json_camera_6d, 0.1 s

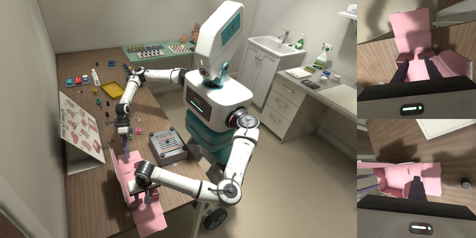R -281 204 1143, 8 99 12, -10 -11 99, 0. L -157 352 943, -14 64 76, -91 21 -35, 53. Base. Camera 953, 5 -77 -64
{"right": {"position": [-0.281, 0.204, 1.143], "rotation": [-0.991, 0.092, -0.095, -0.105, -0.107, 0.989], "gripper": 0.000}, "left": {"position": [-0.157, 0.352, 0.943], "rotation": [0.379, 0.742, -0.553, -0.915, 0.210, -0.345], "gripper": 0.053}, "base": [0.000, 0.000, 0.000]}

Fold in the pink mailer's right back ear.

{"right": {"position": [-0.317, 0.194, 1.139], "rotation": [-0.999, 0.049, 0.024, 0.020, -0.075, 0.997], "gripper": 0.000}, "left": {"position": [-0.156, 0.362, 0.951], "rotation": [0.379, 0.738, -0.559, -0.917, 0.218, -0.335], "gripper": 0.055}, "base": [0.000, 0.000, 0.000]}
